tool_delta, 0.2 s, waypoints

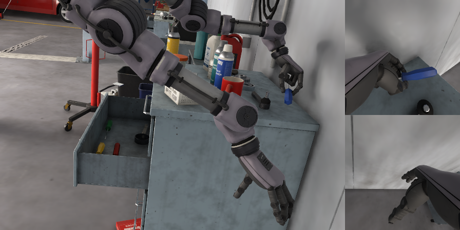R 264 455 642, 0 100 0, 85 0 -52, 96, tips 15 -12 123, 26 105 124, 5 106 125, -16 106 122, -40 102 103. L 475 315 1173, -15 93 -35, -98 -10 16, 17, tips 15 -32 123, 22 -67 125, 5 -61 124, -11 -41 59, -27 -38 54. Base. Camera 739, 4 37 93, 99 -11 0

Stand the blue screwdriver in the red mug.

R500500500 L512528471483495498485t504471488i498520493m500512494r500499498l500499498 B500500500
